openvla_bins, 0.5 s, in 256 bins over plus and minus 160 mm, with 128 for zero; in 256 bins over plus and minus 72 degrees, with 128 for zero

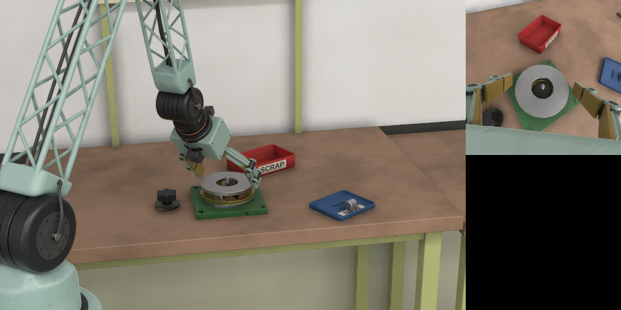R -13 60 2071, 33 53 78, 87 15 -47, 160. Base. Camera 871, -3 -93 -36

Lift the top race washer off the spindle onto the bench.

128 128 128 128 128 128 196 128 128 128
